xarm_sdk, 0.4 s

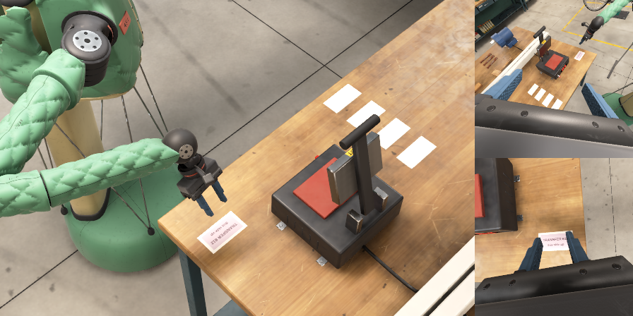R 447 -604 1076, 39 -25 -88, -61 -79 -5, 44. L 741 4 1565, -4 -82 -57, -89 28 -35, 110. Camera 585 -1629 2688, -4 59 -81, 100 4 -3
right.set_servo_cartesian([447.0, -604.4, 1076.3, -177.1, -27.6, -39.2])
right.set_gripper_position(337)
left.set_servo_cartesian([740.5, 4.4, 1564.6, -148.6, -47.9, -131.8])
left.set_gripper_position(850)

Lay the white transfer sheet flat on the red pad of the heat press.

right.set_servo_cartesian([458.4, -589.5, 993.8, -179.7, -25.0, -43.6])
left.set_servo_cartesian([740.8, 4.1, 1564.2, -148.5, -47.9, -132.0])
